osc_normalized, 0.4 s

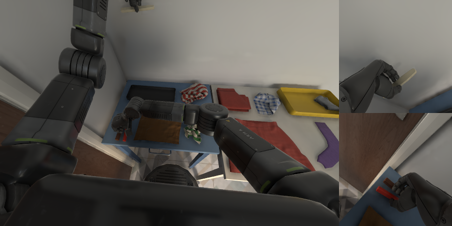R 318 280 800, 0 2 -100, -11 99 2, 21, tips 15 28 124, 21 65 125, 4 64 125, -12 66 121, -28 68 110. L 689 194 1231, 26 0 -97, -97 0 -26, 16, tips 15 -30 124, 21 -61 125, 5 -60 125, -12 -55 122, -28 -58 109. Base. Head 5 55. Camera 82 8 1377, 54 5 -84, 9 -100 0

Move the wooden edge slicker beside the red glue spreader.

[0.005, -0.029, -0.014, 0.000, 0.000, 0.000, 0.54, 0.000, 0.000, 0.000, 0.000, 0.000, 0.000, -0.002, 0.007, 0.004, 0.000, 0.000, 0.000, 0.000, 0.000, 0.000, 0.000, 0.000, 0.000, 0.000, 0.000, 0.000, 0.99, 0.000, 0.000, 0.000, 0.000, 0.000, 0.000, 0.000, 0.000, 0.000, 0.000, 0.000, 0.000, 0.000, 0.000, 0.000, 0.000, 0.000, 0.000, 0.000, 0.000]
